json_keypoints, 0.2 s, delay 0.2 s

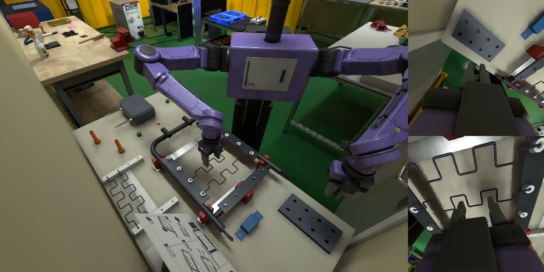R 428 -201 108, 1 1 -100, 76 -65 0, 53. L 561 201 181, 0 0 -100, -26 -97 0, 15. Base. Camera 901 -149 750, -68 -12 -73, -15 99 -2
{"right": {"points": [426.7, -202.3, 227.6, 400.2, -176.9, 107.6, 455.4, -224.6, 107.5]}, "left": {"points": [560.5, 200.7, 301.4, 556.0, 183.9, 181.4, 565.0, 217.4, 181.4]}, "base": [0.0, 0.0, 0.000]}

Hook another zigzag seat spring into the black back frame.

{"right": {"points": [460.2, -281.4, 267.6, 444.2, -248.0, 147.8, 477.8, -312.8, 147.4]}, "left": {"points": [560.1, 200.6, 301.3, 557.7, 191.0, 181.3, 562.8, 210.3, 181.3]}}
